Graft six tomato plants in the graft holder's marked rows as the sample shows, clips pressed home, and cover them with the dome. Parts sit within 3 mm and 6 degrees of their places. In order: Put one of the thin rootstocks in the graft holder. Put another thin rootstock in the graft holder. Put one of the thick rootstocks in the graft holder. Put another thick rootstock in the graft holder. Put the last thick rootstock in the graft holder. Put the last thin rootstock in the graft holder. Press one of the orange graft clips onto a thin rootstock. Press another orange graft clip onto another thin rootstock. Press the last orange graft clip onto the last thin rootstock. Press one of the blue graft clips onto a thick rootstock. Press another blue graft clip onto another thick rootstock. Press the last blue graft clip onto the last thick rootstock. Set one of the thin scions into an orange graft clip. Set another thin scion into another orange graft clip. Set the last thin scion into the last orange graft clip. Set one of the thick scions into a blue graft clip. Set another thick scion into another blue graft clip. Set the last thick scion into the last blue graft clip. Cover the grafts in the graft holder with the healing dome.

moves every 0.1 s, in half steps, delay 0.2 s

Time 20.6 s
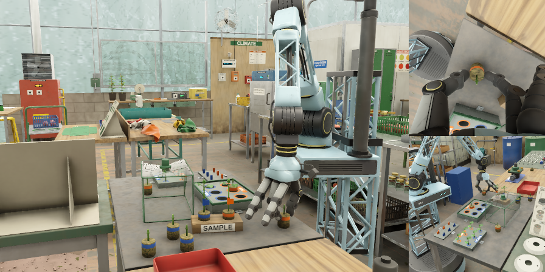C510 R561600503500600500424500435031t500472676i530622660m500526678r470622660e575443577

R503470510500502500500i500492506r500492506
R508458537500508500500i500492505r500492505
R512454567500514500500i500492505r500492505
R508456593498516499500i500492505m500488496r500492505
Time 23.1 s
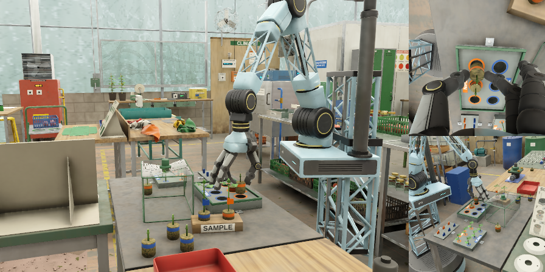C510 R532589551501600500405500469030t500472676i530597676m500526678r470595676e580431607

R500524503
R502528501
R500528500
R500522500
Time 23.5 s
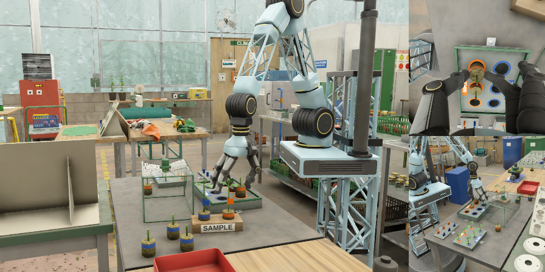C510 R532594551501600500405500468030t500472676i530597676m500526678r470595676e578433605

R499516502
hold
R500504500
hold
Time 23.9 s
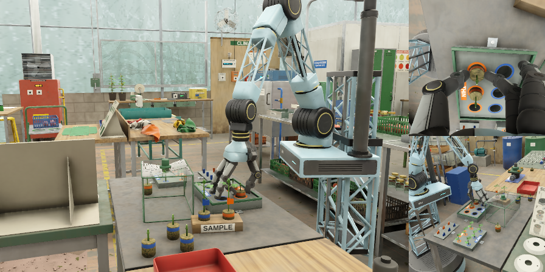C510 R532598551501600500405501468030t500472676i530597676m500526678r470595676e575434603

hold
hold
R500500503t500504499m500494498
R502502501t500499500m500499500
R500502500m500501500
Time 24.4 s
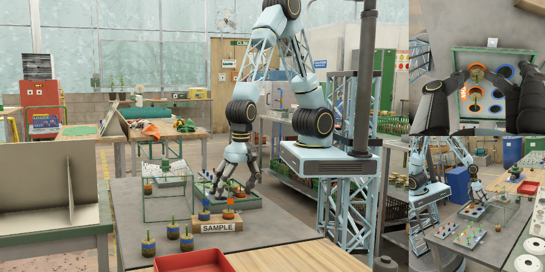C510 R532598551501600500405500468030t500472676i530597676m500526678r470595676e574435602

Rt500499500
Rt500499500m500501500
Rt500499500m500501500
Rt500495500i500502499m500505500r500502499
R500496500t500493500i500514492m500506500r500515492
R500482500t500495500i500517490r500517491
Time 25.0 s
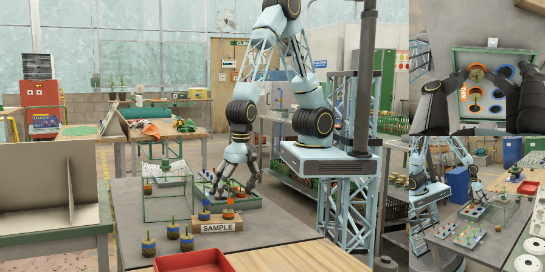C510 R532599551501600500405500468035t500470676i530597676m500528678r470595676e574435602

R500464500i500516490m500502500r500516490
R495434497500502500500i500514490r500515489
R488410486500506500500i500511491r500513490
R475398470500512500500
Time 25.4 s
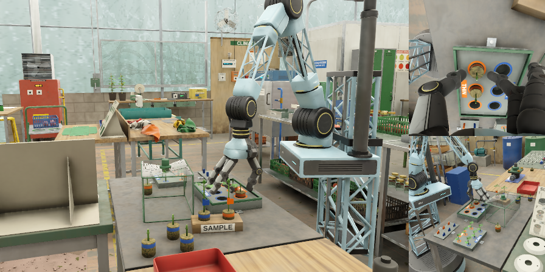C510 R532594551500600500405500469045t500465676i530615665m500533678r470613666e576433604

R463404455500516500500i500504496
R450420438500520500500r500502498
R441434427501522498500
R434448420501522498500
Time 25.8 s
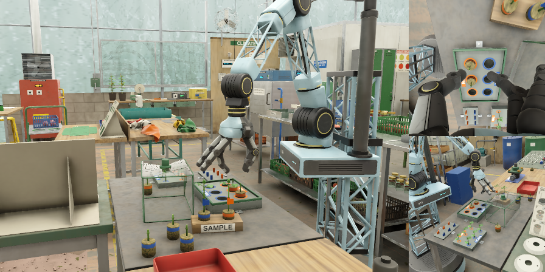C510 R527574544500600499403500477046t500464676i530623658m500533678r470623658e585429609

R430460415500522500500
R430470412500522500500
R428476411500520500500
R427486410499520502500
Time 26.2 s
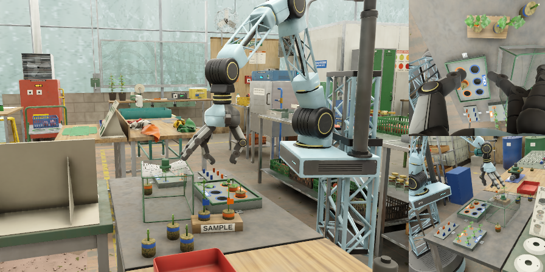C510 R514564528501600500400501493046t500464676i530624657m500533678r470624657e579433603

R428492411499520502500
R428500411499522502500
R427508410499522502500
R430524412499522502500
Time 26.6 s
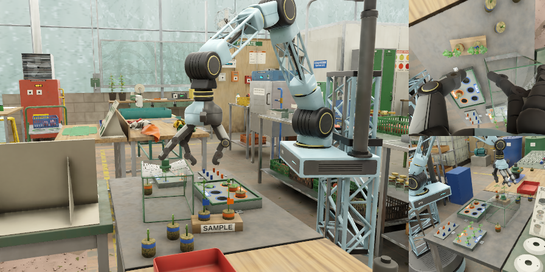C510 R499560510501600500400501507046t500464676i530624657m500533678r470624657e567441591

R434538417499522502500
R441562427499522502500
R452580440499522502500
R469592461499516502500
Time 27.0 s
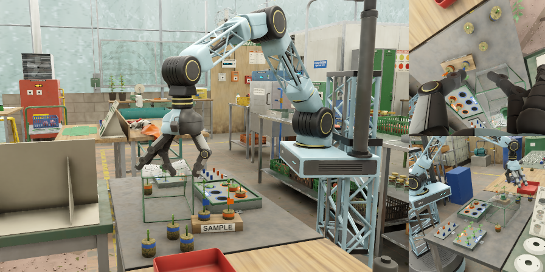C510 R485566492501600500403501523046t500464676i530624657m500533678r470624657e555455576

R483588479499508502500
R493568493498504503500
R498544499
R502520501
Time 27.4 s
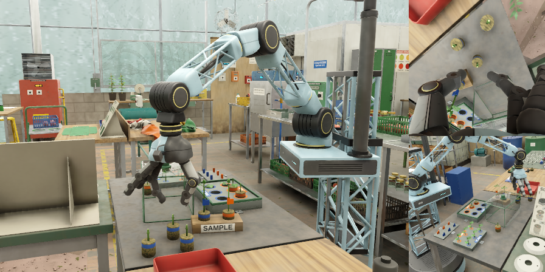C510 R479583484501600501405501533046t500464676i530624657m500533678r470624657e547468565

R502508501
hold
hold
hold
hold
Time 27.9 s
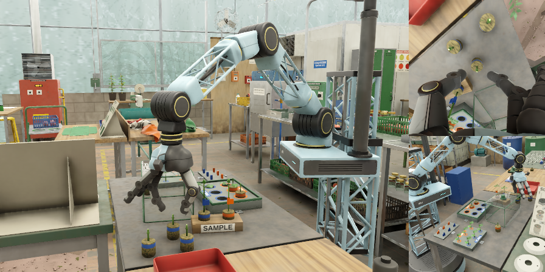C510 R479588484500600500406500533046t500464676i530624657m500533678r470624657e547470564

hold
R499516502t500502500m500497500
R499532502t500505499i500497503m500493498r500497503
R499550502t500502500i500501500m500498500r500500501
R500550500m500501500r500501500e482522495
R502544501t500499500e483520496
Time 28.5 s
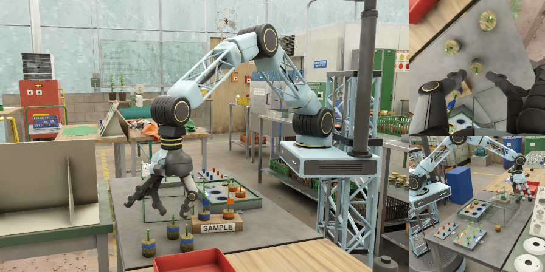C510 R479592484500600500406500533039t500467676i530623658m500529677r470623658e546471563

R500530503e491512496
R502514501
Ri500502498r500502498
hold
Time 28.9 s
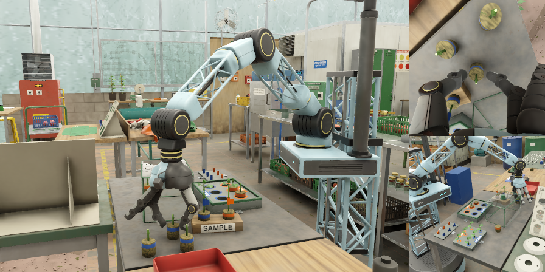C510 R479600484500600500406500533041t500466676i530623658m500531678r470623658e543475562

hold
R500500500t500501500i500502498m500499500r500502498
R500502500t500505500m500496500
Rr500502498
Rt500505500m500496500
Rt500505500m500496500
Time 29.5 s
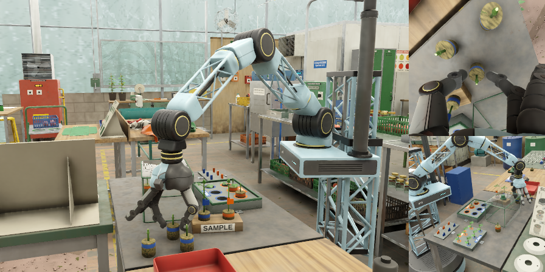C510 R479600484500600500406500533039t500467676i530622659m500530678r470623659e543475562

Rm500496500
Rt500501499i500502498m500497499r500502498
Rt500504499i500499500m500492498r500499500
Rt500507498i500495504m500488496r500495504
R499496502i500493505r500493506
